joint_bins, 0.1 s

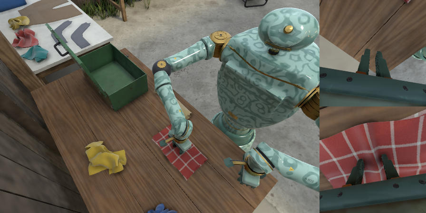R joints 95 19 -101 91 -124 91 48, 504 -58 14, 1 0 -100, -3 -100 0, 41. L joints 109 53 -97 122 127 -106 42, 431 219 130, -1 1 -100, -87 -50 1, 14. Torso joints 253. Base. Camera 789 175 863, -36 -47 -81, -78 63 -2

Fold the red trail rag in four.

128 128 128 128 128 128 128 95 128 128 128 128 128 128 128 33 128 128 128 128
